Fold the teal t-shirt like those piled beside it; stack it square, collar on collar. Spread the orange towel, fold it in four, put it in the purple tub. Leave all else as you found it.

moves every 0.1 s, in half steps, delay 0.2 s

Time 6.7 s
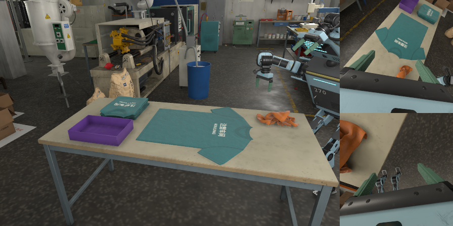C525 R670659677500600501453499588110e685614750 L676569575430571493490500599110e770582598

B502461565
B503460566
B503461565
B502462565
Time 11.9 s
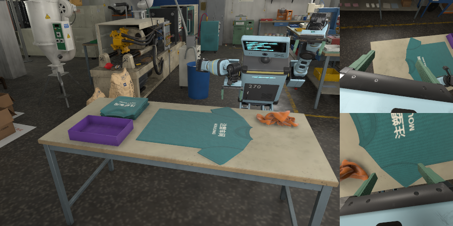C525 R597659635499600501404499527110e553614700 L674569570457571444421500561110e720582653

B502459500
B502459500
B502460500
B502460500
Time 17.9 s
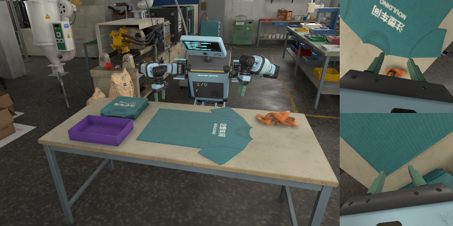C525 R477668662500600500440500420058e445624732 L614647617494600497503503600059e675621660

R488530503500476500500 L522582509500516494500
R488536501500480500497e496510506 L518580507500514498500
R490540499500482500500e496508506 L514578505500512500500
R492540500500482502500 L512576505500512502495
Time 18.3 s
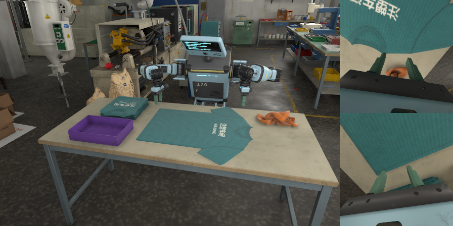C525 R474674662500600500458501409052e444627733 L619665619500600499517500599055e681628662

R492542502500482502500 L512570505500512502500
R494538502500484500500 L510562503500510500500
R496522502 L506536502
R498506500498498500497
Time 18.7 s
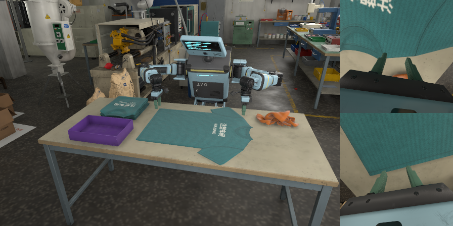C525 R473683662500600500471500404052e444630734 L622681620500600500526500597050e685635663

R500498500498500500497
hold
hold
hold
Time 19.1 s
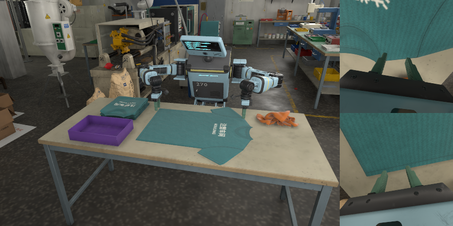C525 R472684663500600500473500404049e443630735 L622684620500600500527500596050e685635664

R498514500 L504514500
R498528500 L510526501
R498534500502500500500 L514532503502502500500
R498528500 L512530503
R500518500 L506518502
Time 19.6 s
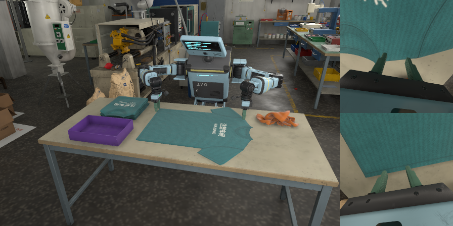C525 R472688663500600500473500404049e443632734 L623688620500600500527500596050e686637664

R500506500 L502506502
L500500500
hold
hold
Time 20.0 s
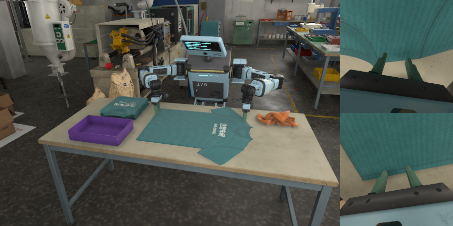C525 R472691663500600500473500404049e443633734 L625691621500600500528500596050e687638665

R500502500 L500502500
R500506500 L500504500
R500508500 L500506500
R500508500 L500508500
R500506500 L500508500
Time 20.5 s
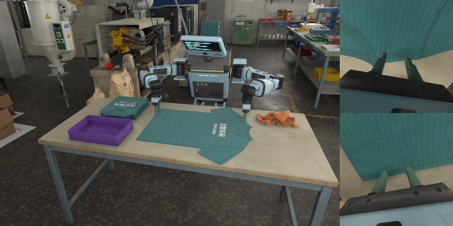C525 R472692663500600500473500404049e443633734 L625692621500600500528500596050e687639665

R500506500 L500506500
R500508500 L500506500
R500508500 L500506500
R500508500 L500508500
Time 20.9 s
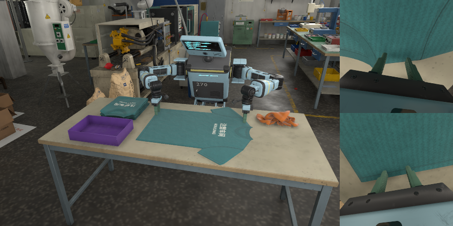C525 R472694663500600500473500404049e443634734 L625694621500600500528500596050e687639665

R500506500 L500508500
R500506500 L500506500
R500506500 L500504500
L500504500
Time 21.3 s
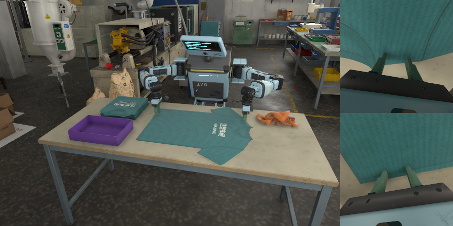C525 R472695663500600500473500404049e443635734 L625695621500600500528500596050e687640665

hold
R500500500
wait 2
R500504500 L500502500
R500506500 L500504500
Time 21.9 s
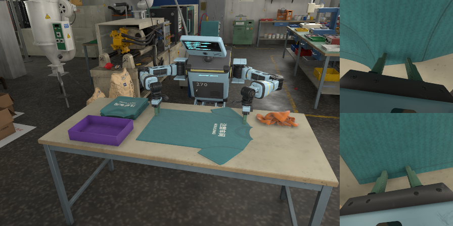C525 R472696663500600500473500404049e443635734 L625696621500600500528500596050e687640665

R500506500 L500508500
R500508500 L500508500
L500508500
hold
hold
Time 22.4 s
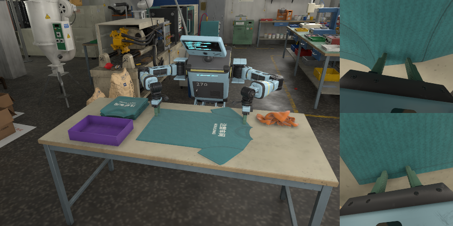C525 R472696663500600500473500404049e443635734 L625696621500600500528500596050e687640665

hold
hold
L500506500
hold
R500506500
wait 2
R500506500500500500496 L500508500500500500495
R500508500
L500506500
hold
R500508500500500500494 L500508500500500500495
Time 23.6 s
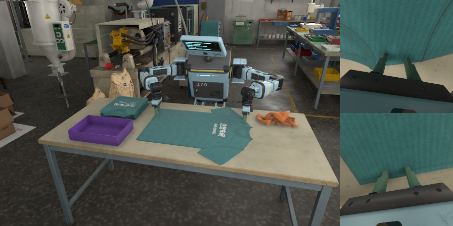C525 R472696663500600500473500404045e443635734 L625696621500600500528500596045e687640665

hold
hold
L500506500502500498497
R498506498500500500495 L500508500502500498494
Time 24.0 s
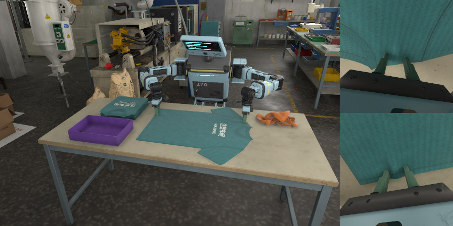C525 R472696663500600500473500404040e443635734 L625696621499600500528501596041e687640665

hold
R500508500 L500508500500500500500
hold
R500508500500500500495 L500506500500500500495
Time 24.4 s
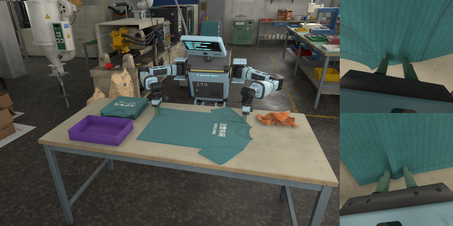C525 R472696663500600500473500404035e443635734 L625696621500600500528500596035e687640665

hold
L500508500
hold
R498506500500500500494 L500508500502500500494
hold
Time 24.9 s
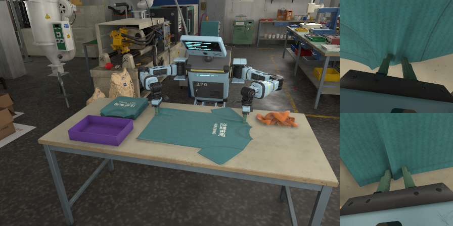C525 R472696663500600500473500404031e443635734 L625696621500600500528501596031e687640665

R498508498
hold
R498508500502500500495 L500508500500500498494
hold
hold
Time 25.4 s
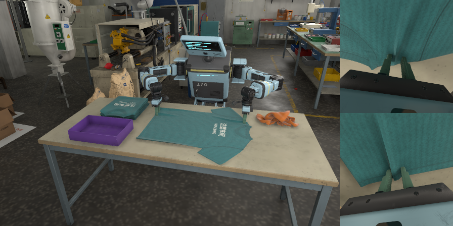C525 R472696663500600500473500404020e443635734 L625696621499600500528500596020e687640665

hold
R498508500500500500494 L500506500502500500495
hold
L500508500
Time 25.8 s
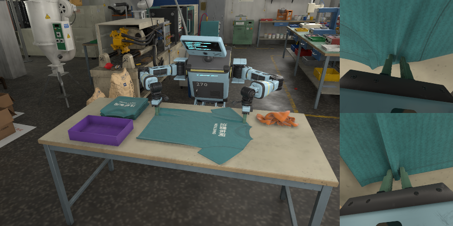C525 R472696663500600500473500404015e443635734 L625696621500600500528500596016e687640665

hold
R500508500500500500495 L500508500500498498494
hold
L500508500500500500500
hold
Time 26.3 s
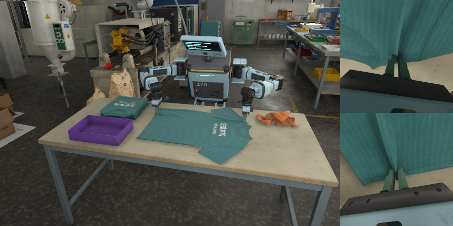C525 R472696663500600500473500404011e443635734 L625696621500600500527500596010e687640665

R498508500502500500497 L500508500502500500497
R498508500502500500497
R498508500500502500497
hold
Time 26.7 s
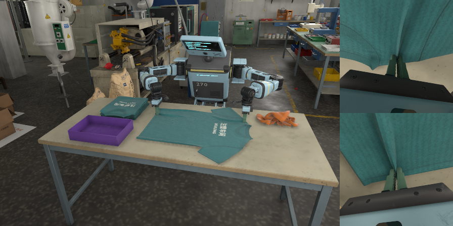C525 R472696662500600500473500404006e443635734 L625696621499600500527500596005e687640665

L502508500500500498495
hold
R500510500
hold
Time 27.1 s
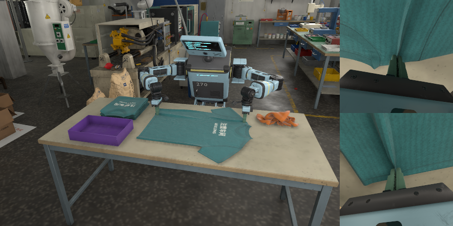C525 R472696662500600500472500404003e443635734 L625696621500600500528500596002e687640665

R498508500
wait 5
R498494498 L500494496
R496478494 L498478492
R497464490500498500490 L497464490
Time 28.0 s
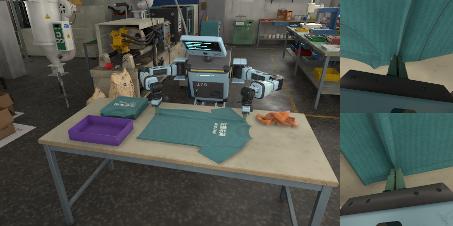C525 R472696662500600500472500404003e443635734 L625695620500600500527500596002e687640665

R497458490 L499458490
R497454490 L499454488
R497452490 L499452486
R497454490502500500500 L499454486
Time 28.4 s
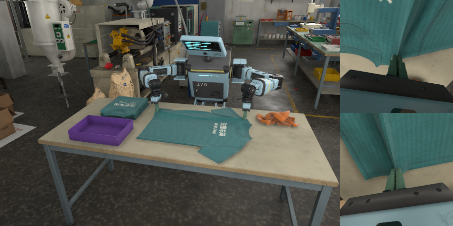C525 R471686660500600500473500404002e444632733 L624685618500600500527500596002e685637664

R497456490 L497456488
R497460490 L497460488
R496466494 L499468490
R498480496e502486496 L500482494
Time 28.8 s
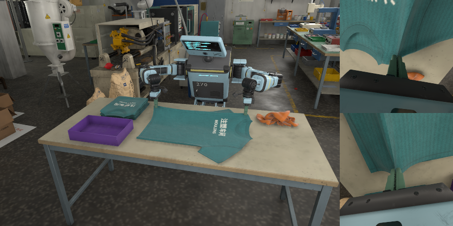C525 R470677658500600501473501404002e445629730 L623677615500600500527500596002e683634662

hold
L500500500
hold
hold
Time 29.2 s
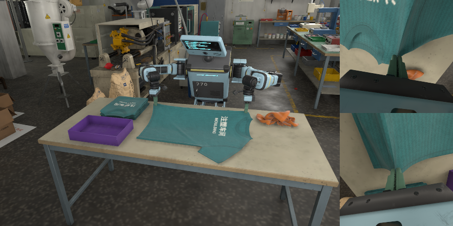C525 R470675657500600501473501404002e446627730 L623675614500600500527500596002e682633662

hold
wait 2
R502520506
R505540512
R505552516
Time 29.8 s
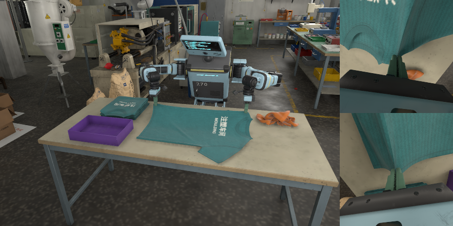C525 R470676658500600501473501404002e446628730 L623675614500600500527500596002e682633662

R505552516498500500500
R505550514
R505544512
R504526508
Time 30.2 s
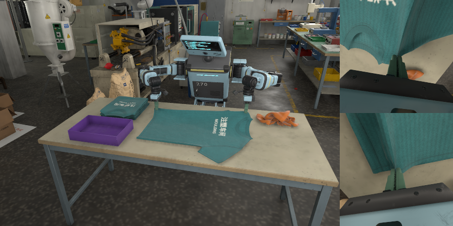C525 R471687661500600500473500404002e444633733 L623675614500600500527500596002e682633662

hold
hold
hold
R502494502500500500533
R502488506500500500540
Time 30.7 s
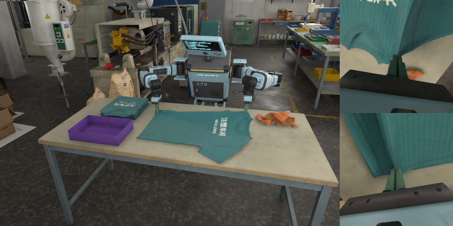C525 R472691662500600500473500404002e443634734 L623675614500600500527500596002e682633662

R503480512e498484506
R505476518500500500526
R507480522
R507486526
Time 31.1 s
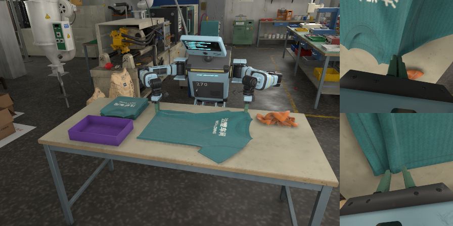C525 R472688664500600500473500404046e442632736 L623675614500600500527500596002e682633662

R507492528
R509498528
R508502530
R508502530
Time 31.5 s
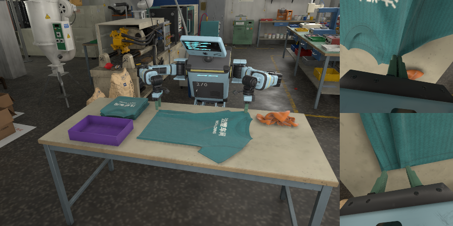C525 R474685671500600499473499404050e441632741 L623675614500600500527500596002e682633662

R508502530
R509504528
R509504528
R507504524
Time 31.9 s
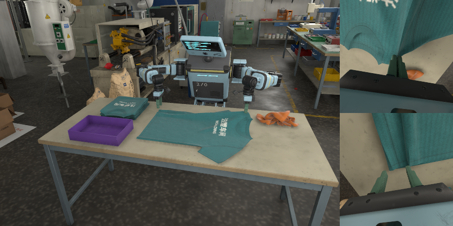C525 R476685676500600500473500404050e439632745 L623675614500600500527500596002e682633662

R503504514
R502502504
hold
hold
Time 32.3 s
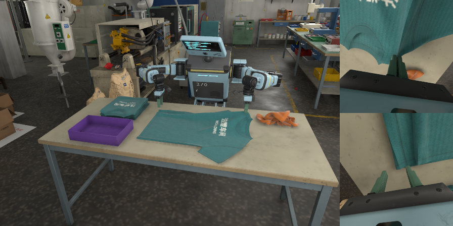C525 R477686681500600500473500404050e438633748 L623675614500600500527500596002e682633662

R499504486502500500497
R499508474502500500495
R500514470
R499520472
